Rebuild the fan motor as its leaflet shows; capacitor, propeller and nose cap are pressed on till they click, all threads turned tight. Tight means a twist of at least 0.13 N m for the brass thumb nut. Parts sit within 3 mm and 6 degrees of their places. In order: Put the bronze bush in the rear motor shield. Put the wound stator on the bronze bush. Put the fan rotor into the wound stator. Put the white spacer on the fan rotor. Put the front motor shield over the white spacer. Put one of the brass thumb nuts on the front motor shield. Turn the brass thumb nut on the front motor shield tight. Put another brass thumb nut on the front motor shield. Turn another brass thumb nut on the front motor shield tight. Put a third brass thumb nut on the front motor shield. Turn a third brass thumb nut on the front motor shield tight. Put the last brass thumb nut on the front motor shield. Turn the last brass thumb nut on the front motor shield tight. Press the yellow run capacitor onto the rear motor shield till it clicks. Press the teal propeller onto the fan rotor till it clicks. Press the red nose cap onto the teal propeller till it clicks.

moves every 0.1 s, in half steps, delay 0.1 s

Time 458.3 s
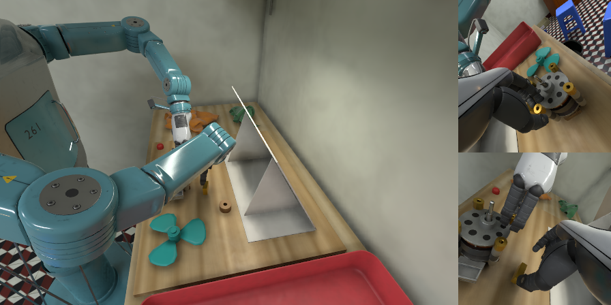C537 R483614376480598502508499600034t515513624i515580625m506544574e454556292 L465609390500600500472500596023t515472624i524434625m507434625e420533466

R499516498
R500534497
R499542498
R500540500
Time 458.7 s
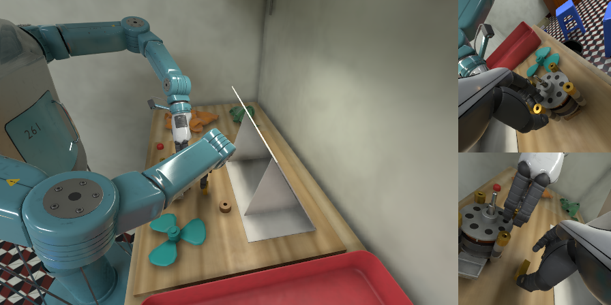C537 R483619376480598502508500600034t515513624i515580625m506544574e454558293 L465609390500600500472500596023t515472624i524434625m507434625e420533466

R500536500
R500530500e498506510
R500518500499500498500e501500507
hold
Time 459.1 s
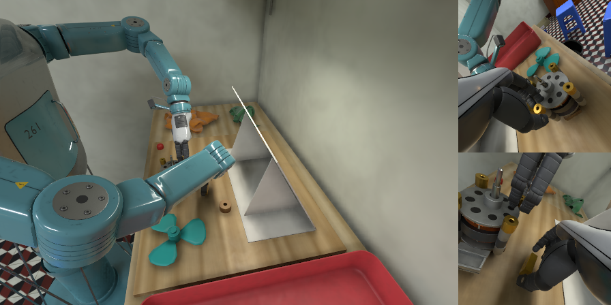C537 R483626376480598502508500600034t515513624i515580625m506544574e453562295 L465609390500600500472500596023t515472624i524434625m507434625e420533466

hold
hold
Rt500503500i500497500
R503500500t500505500i500495500
Rt500505500i500495500
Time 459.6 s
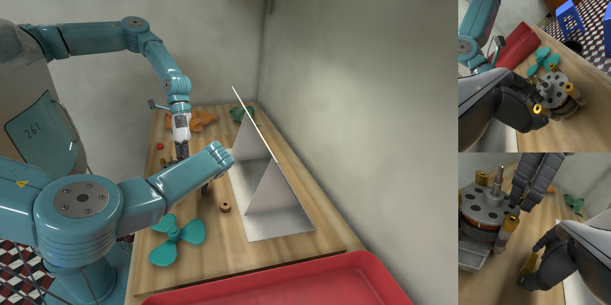C537 R483626376481598501508500600033t515514624i515579625m506544574e453562295 L465609390500600500472500596023t515472624i524434625m507434625e420533465

R502496499t500505500i500495500
R499476498t500504500i500495500
R499456496500504500500t500504500i500495500
R496454490500516500500t500504500i500495500
